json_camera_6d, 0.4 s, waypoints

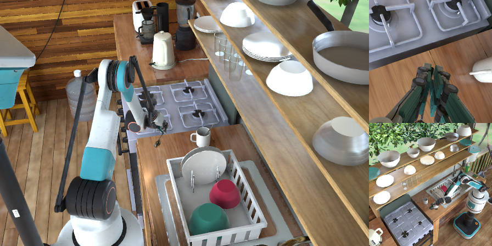R -109 24 1926, 32 37 87, 91 13 -39, 7. Camera 1334, 0 -78 -62
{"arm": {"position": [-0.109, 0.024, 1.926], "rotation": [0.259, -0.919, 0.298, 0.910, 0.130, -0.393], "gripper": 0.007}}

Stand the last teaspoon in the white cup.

{"arm": {"position": [-0.026, -0.020, 1.892], "rotation": [0.291, -0.956, -0.049, 0.724, 0.253, -0.641], "gripper": 0.000}}
